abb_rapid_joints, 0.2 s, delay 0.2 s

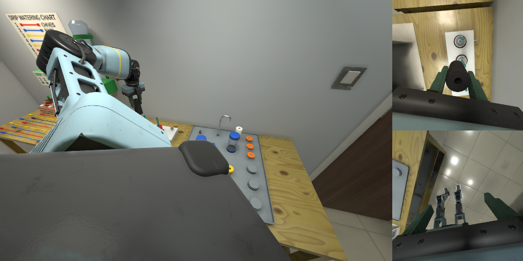R joints 106 39 -56 131 -71 115 -85, 325 -168 348, 0 0 -100, 0 -100 0, 110. L joints 56 120 -78 65 -60 66 -111, 78 852 244, -10 15 -98, 83 56 0, 40. Torso joints 459. Base. Head 66 39. Camera 115 78 607, 32 71 -63, 91 -41 0
T_ROB_R: MoveAbsJ [105.9,39.2,-56.1,130.6,-71.0,115.4,-85.2], vmax, fine, tool0;
T_ROB_R: g_MoveTo 110.0;
T_ROB_L: MoveAbsJ [55.6,119.7,-77.8,64.6,-60.1,66.3,-111.3], vmax, fine, tool0;
T_ROB_L: g_MoveTo 40.4;
Set_torso [459.4];
Set_base [0.0,0.0,0.0];
Set_head [66.0,39.3];

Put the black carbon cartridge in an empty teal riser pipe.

T_ROB_R: MoveAbsJ [105.9,39.3,-56.0,130.7,-70.9,115.4,-85.2], vmax, fine, tool0;
T_ROB_L: MoveAbsJ [54.0,114.3,-75.5,58.5,-60.8,67.1,-111.6], vmax, fine, tool0;
T_ROB_L: g_MoveTo 32.5;
